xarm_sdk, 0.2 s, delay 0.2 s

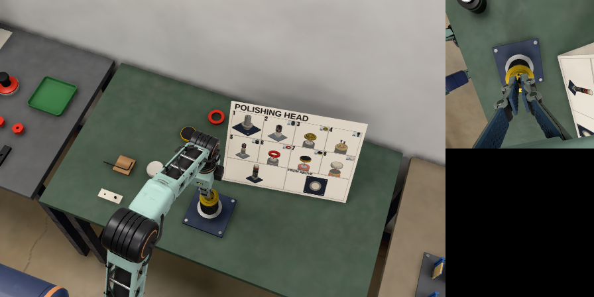R 467 -113 169, 1 0 -100, 100 -10 1, 7. Base. Camera -153 -289 1614, 47 10 -88, 20 -98 0
arm.set_servo_cartesian([466.9, -113.1, 168.6, 179.5, 0.1, 84.4])
arm.set_gripper_position(44)
base.move(0.0, 0.0, 0.0)

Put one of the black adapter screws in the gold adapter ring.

arm.set_servo_cartesian([466.4, -111.1, 166.1, 179.3, 0.4, 84.4])
arm.set_gripper_position(29)
